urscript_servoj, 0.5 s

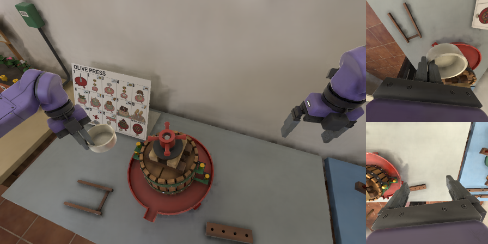R joints 142 80 56 124 62 124 10, 390 -327 366, 1 -1 -100, -18 -98 1, 94. L joints 68 73 115 109 61 122 37, 423 311 260, -22 -21 -95, 69 -72 0, 8. Torso joints 795. Base. Head 0 52. Camera 126 0 754, 62 0 -79, 0 -100 0
servoj([2.4807, 1.3984, 0.9742, 2.1662, 1.0882, 2.1692, 0.1664]) # right
rq_move(0) # right
servoj([1.1818, 1.2817, 2.0044, 1.9001, 1.0581, 2.1345, 0.6510]) # left
rq_move(233) # left
set_torso([0.795])
set_base([0.000, 0.000, 0.0000])
set_head([0.0013, 0.9066])

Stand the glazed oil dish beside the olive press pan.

servoj([2.4810, 1.3991, 0.9738, 2.1666, 1.0867, 2.1695, 0.1658]) # right
servoj([1.0425, 1.5200, 1.8992, 2.2145, 1.1270, 1.8626, 0.6009]) # left
rq_move(255) # left
set_base([0.000, 0.000, -0.0002])
set_head([0.0022, 0.9040])
